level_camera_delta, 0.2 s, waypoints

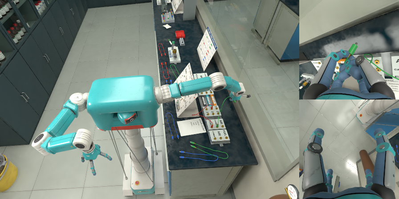R -358 936 439, 0 100 0, 100 0 3, 126, tips 0 -73 123, 72 0 123, 0 72 123, -72 0 123. L 578 1212 1045, 14 92 36, 45 27 -85, 0, tips 0 -17 97, 9 0 124, 0 16 70, -7 0 123. Base. Camera 2226, -6 74 67, 100 8 0

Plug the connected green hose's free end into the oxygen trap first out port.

R500500500t500500500 L484497506510495511500t500493488i490500495m500501508r511500493 B500500500
